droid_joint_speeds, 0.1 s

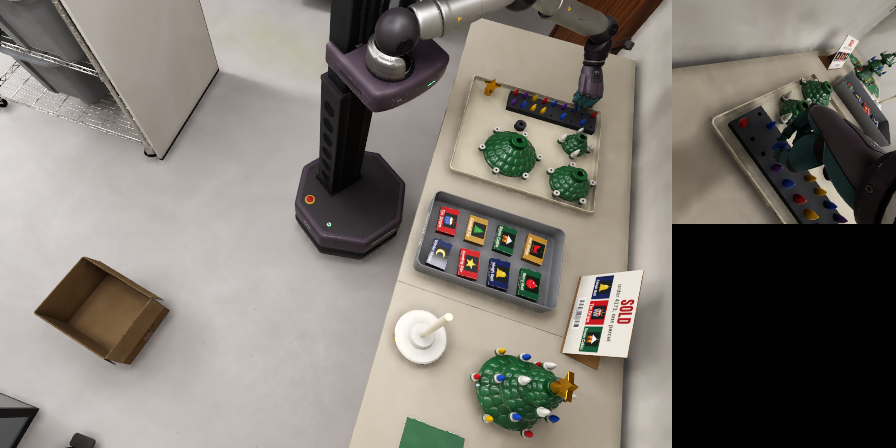R joints -74 82 -24 33 -13 73 105, 423 574 911, 0 1 -100, 86 -51 -1, 1, tips 15 34 124, 17 58 125, 6 44 71, -10 40 64, -21 39 58. Torso joints 789. Base. Camera 666 -672 1953, -31 28 -91, 58 81 5

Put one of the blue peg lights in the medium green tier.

[0.09, -0.44, -0.10, 0.84, 0.01, -0.34, 0.08, 1.00, 0.003, 0.011, -0.006, 0.002, -0.013, -0.001, 0.000, 0.000, -0.011, 0.000, 0.000, -0.009, 0.000, 0.000, 0.000, 0.000, 0.000, 0.000, 0.00]
